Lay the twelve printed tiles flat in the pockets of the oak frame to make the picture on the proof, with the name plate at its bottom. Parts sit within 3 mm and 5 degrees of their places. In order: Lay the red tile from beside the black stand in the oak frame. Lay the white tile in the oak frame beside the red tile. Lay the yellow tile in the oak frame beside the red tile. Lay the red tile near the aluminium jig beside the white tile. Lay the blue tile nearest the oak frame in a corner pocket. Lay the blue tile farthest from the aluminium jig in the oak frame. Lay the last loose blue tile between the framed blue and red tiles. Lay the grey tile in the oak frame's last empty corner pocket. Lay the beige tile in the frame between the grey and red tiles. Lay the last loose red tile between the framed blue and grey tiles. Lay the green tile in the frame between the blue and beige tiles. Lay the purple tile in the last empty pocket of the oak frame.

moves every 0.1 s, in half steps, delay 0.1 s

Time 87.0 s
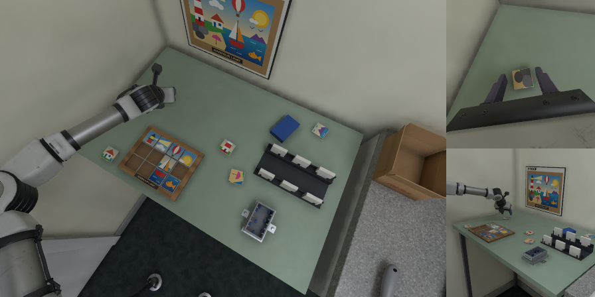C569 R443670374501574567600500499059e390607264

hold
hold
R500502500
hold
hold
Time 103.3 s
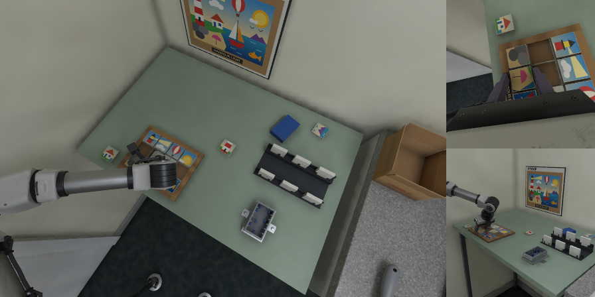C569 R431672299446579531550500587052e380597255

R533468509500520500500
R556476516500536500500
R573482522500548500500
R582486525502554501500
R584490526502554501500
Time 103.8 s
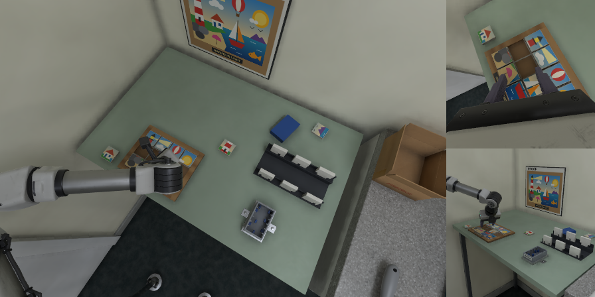C569 R445666304459578547575500566060e385593258

R586494527500554500500
R586496527500556500500
R587498525500556500500e518494510
R585500524501556498500e516494508
R587502525501556498500
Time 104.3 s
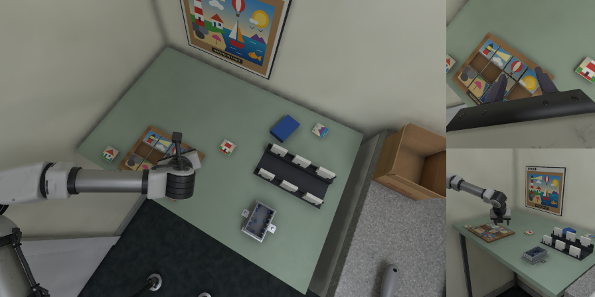C569 R467665310485578561597501523060e391591261

R585502524503556499500
R585504522503554499500
R585506522501554498500
R585510524501554498500
R583512523501554498500
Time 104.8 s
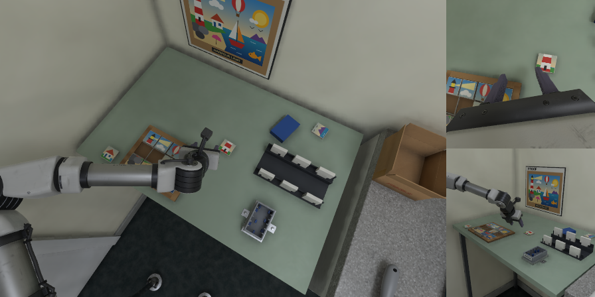C569 R489666317515577562597500475060e395594264

R574514518501548498500e519510513
R560514516501540498500
R540516511501528498500
R525516506500516500500
R512510502500508500500
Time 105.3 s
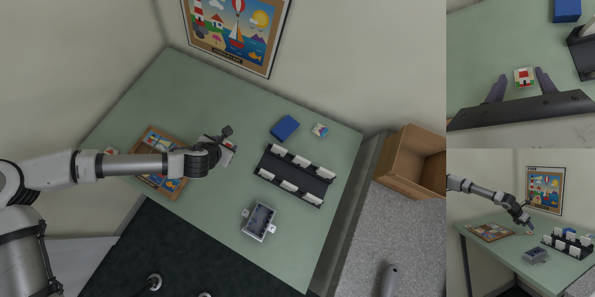C569 R502670320534577555585500447060e399597267

hold
hold
hold
hold
R499512502
R499524504
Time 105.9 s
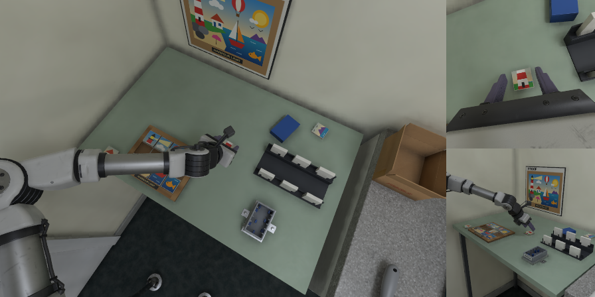C569 R503670320535577554584500446060e399598268

R499528504
R499524504
R499516502
R500510500
hold
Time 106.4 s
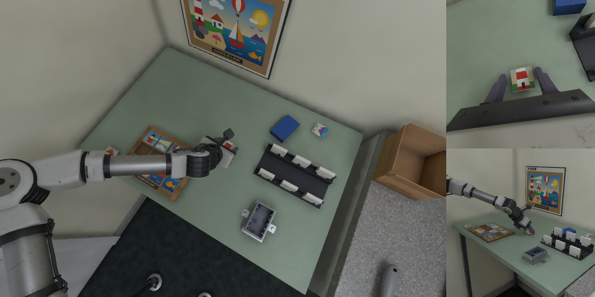C569 R503676321535577554584500446060e400602268

hold
R500500500500500500476
hold
hold
hold
hold
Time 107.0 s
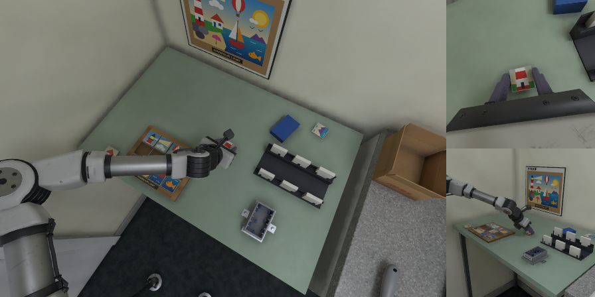C569 R503676321535577554584500446047e400602268

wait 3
R488484498
R469466498500498500500
R429454497e442452459
R392454496498498499500e415448438
R365464495498498499500e399450418
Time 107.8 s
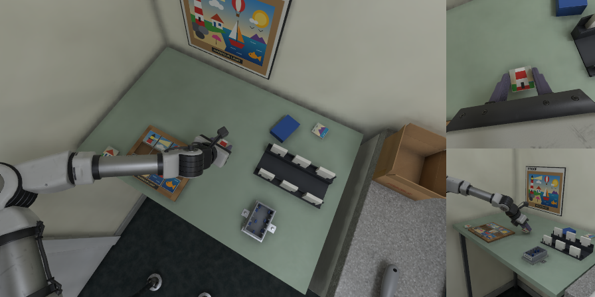C569 R493670320534577555585500447046e389594261

R356474496500496500500e400458408
R354486496500496500500
R352492495e410500398
R352500495500496500500e417510396
R356506494500496500500
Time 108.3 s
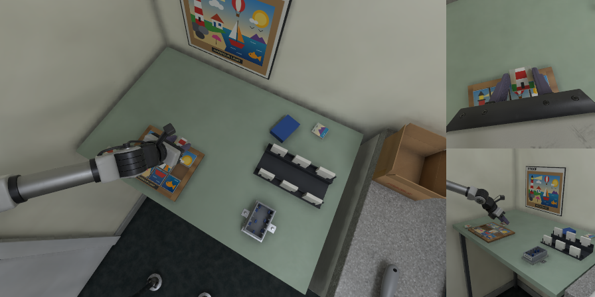C569 R460664319533577555586500449046e369589241

R371514495
R392522496500498500500
R429526497
R460526499
R483516501
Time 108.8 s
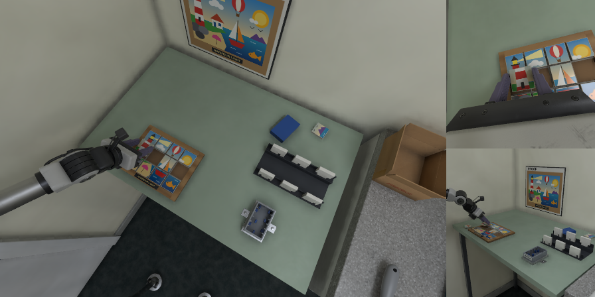C569 R429669317532576556587500451046e357590220

hold
hold
hold
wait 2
R502506501
R502512501500498500500
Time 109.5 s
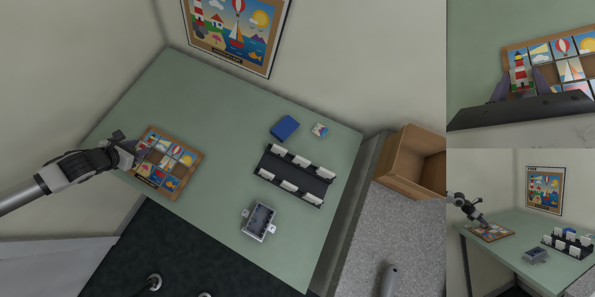C569 R428670317532577556587500451046e356591220

R502516501
R502514501
R500510500
R500508500
hold
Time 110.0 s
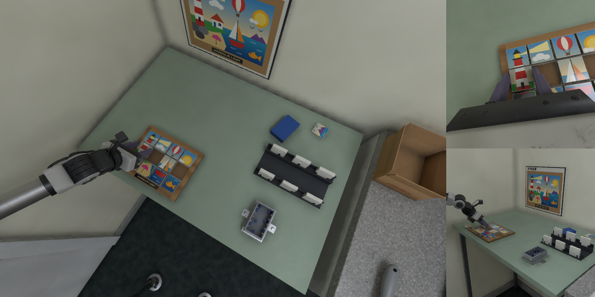C569 R428674318531577556587500452046e356594221

hold
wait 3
R500502500500500500514
R500502500500500500505
hold
hold
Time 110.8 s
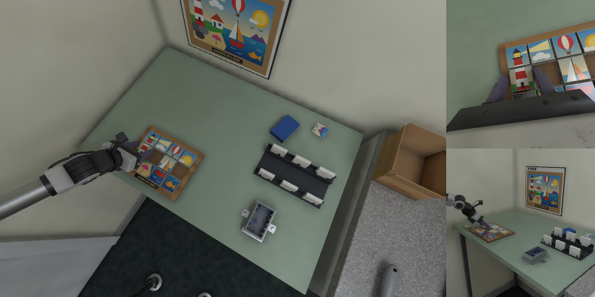C569 R428674318531577556587500452061e356594221

hold
hold
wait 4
R500486500500500500508e506478500
R496470499e506466494
R480462497e503460480
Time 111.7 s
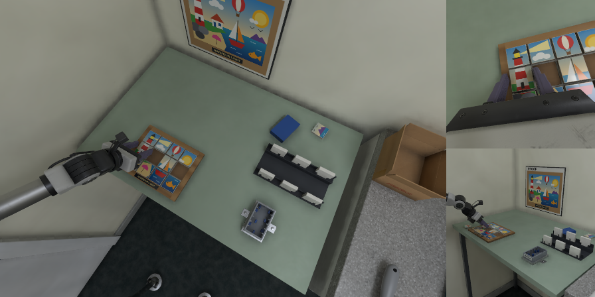C569 R428673318531577556587500452051e357591221

R455466496497500501500e486490460
R416476493e475512437
R388490488e469526422
R386502489
R408512490498500499500
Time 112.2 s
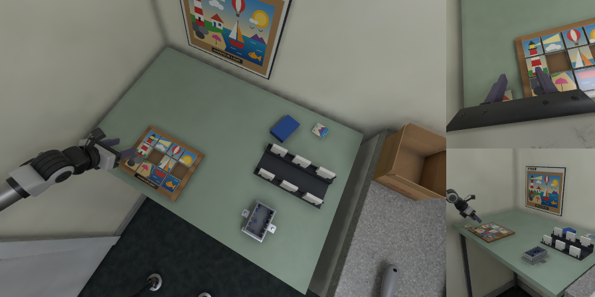C569 R410666315530577555588500452059e351593206

R439518494
R465518497
R484512499499500502500
hold
hold
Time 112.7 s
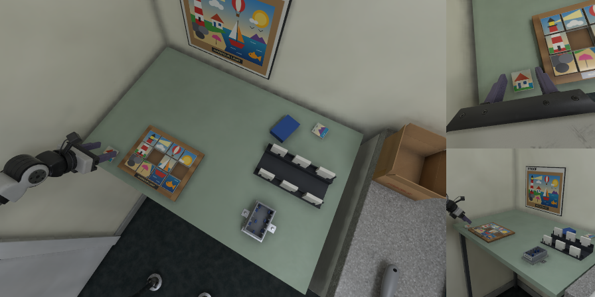C569 R398670314530578555588500452059e350597202

hold
hold
R500512500
R498524499
R498528499
R498522499
